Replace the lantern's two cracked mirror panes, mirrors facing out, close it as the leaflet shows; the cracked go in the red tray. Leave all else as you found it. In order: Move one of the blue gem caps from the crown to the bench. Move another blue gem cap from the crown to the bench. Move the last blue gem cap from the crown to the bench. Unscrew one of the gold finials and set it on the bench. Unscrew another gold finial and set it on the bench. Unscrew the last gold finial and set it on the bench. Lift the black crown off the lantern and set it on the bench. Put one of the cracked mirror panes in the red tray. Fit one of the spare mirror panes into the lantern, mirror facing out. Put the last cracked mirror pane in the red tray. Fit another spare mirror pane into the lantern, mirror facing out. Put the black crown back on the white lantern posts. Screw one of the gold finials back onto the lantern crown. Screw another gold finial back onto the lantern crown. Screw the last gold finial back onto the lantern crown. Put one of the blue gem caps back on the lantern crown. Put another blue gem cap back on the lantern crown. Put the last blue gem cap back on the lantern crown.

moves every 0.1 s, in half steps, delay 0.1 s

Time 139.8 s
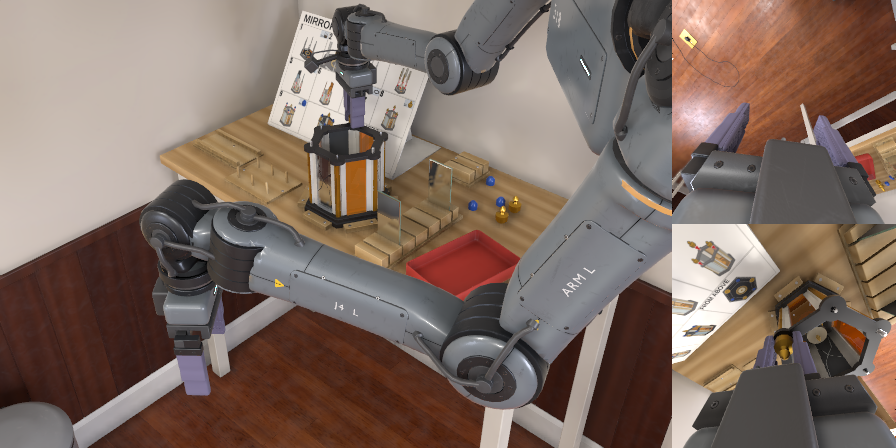C536 R505690606500600500542500409026e546621527 L452671416500600500506500600094e533629377

R501500503500384500500
R501500503500382500500
R501500503500382500500
R501500503500382500500e515486529
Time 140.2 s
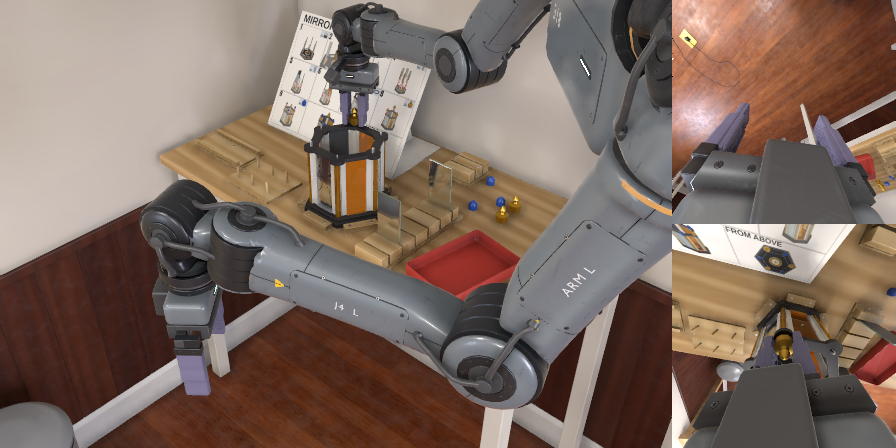C536 R505690606500600500597500476026e550621529 L452671416500600500506500600094e533629377

R501500503500382500500
R501500503500382500500
R501500503500382500500
R499500502500384500500
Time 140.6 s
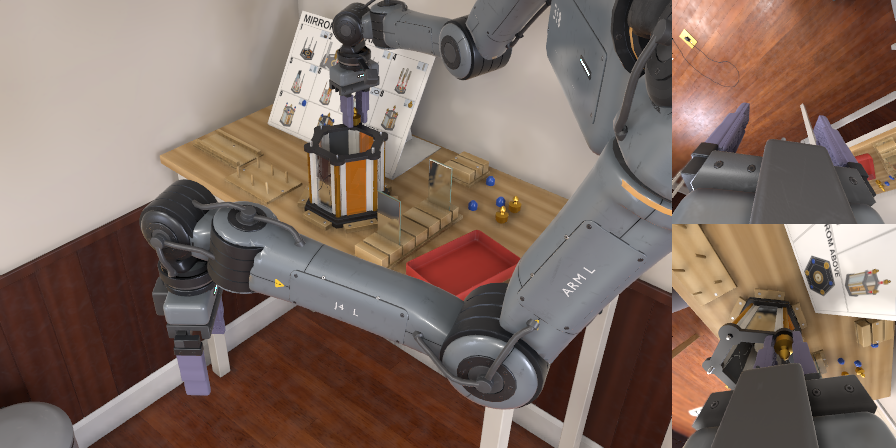C536 R505689606500600500579500561026e552618535 L452671416500600500506500600094e533629377

R499500502500384500500
R499500502500390500511
R499500502500432500500
R499500502500476500500
